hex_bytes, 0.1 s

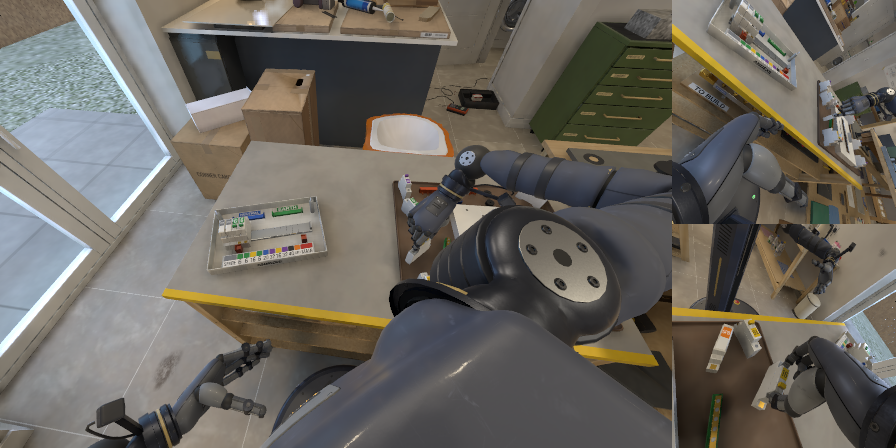R 227 542 355, 1 100 0, -78 0 -63, 25, tips 15 19 124, 15 73 125, 6 43 68, -10 40 60, -21 40 55. L -133 520 56, 98 18 9, 16 -42 -89, 96, tips 15 12 123, 21 -106 124, 4 -106 125, -13 -107 122, -28 -104 102. Base. Head -43 53. Camera 637, 0 80 61, 100 0 0

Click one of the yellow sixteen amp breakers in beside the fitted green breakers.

7208EF7B8802804977E5B800800800800800800800800800800800800800800800800800800800800800000800800800800800800800800800800800800800800800800800800800800
